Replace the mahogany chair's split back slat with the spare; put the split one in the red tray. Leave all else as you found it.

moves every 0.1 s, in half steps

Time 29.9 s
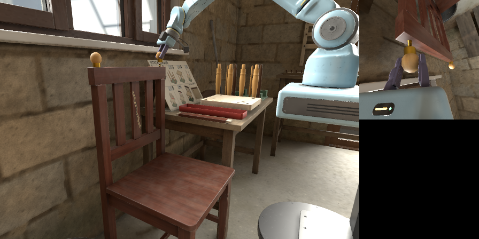C516 R476496500457587475550500413031e564410487

R527494479500556500500
R538494472500572500500
R541494472501576501500
R538494475501570501500
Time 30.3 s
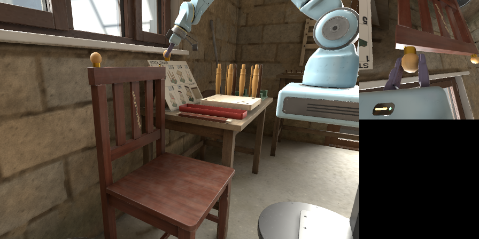C516 R484495495450587498503500400031e567398472

R534496477500564500500
R531500477499558499500
R528504477500550500500e482488412
R527508479501548499500e480494415
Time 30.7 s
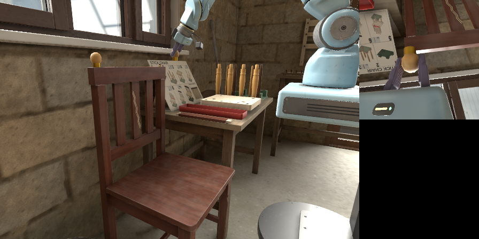C516 R491495490454587520460500408031e565392452

R528518477500550500500
R527536473499552499500
R529554470499554499500
R522572469501542499500
